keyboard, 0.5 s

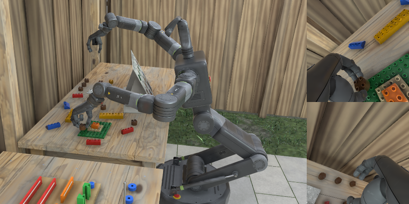R -342 461 1917, 0 100 0, -95 0 32, 44, tips 15 17 124, 24 76 126, 6 77 125, -10 40 66, -21 39 59. L -295 678 1303, 0 100 0, 99 0 -13, 24, tips 15 -27 124, 24 -66 125, 6 -65 125, -10 -41 57, -21 -40 52. Base. Camera 724, 2 38 92, 100 -6 0

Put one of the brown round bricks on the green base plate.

R> x1 L> d1 f5 w1 i1 e1 x15 ring -1 -3 -2 little 0 -1 -1
